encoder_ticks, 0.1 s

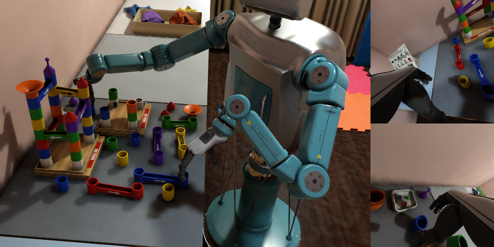R joints 56 36 -27 66 7 -102 89, 571 -501 828, 0 1 -100, -2 -100 -1, 57, tips 15 10 124, 21 83 125, 4 82 125. L joints 46 33 -38 133 26 -108 52, 462 167 916, 0 0 -100, -100 0 0, 96, tips 15 12 123, 21 -106 124, 4 -106 125. Torso joints 255. Base. Camera 960 863 1663, -44 -69 -57, -86 51 4
2680,2453,1739,2795,2128,883,3063,57,15,10,124,21,83,125,4,82,125,2568,2421,1616,3561,2343,814,2640,96,15,12,123,21,-106,124,4,-106,125,255,0,0,2048

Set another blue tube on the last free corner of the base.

2690,2439,1740,2758,2116,885,3086,57,15,10,124,21,83,125,4,82,125,2568,2421,1616,3561,2343,814,2640,96,15,12,123,21,-106,124,4,-106,125,255,0,0,2048
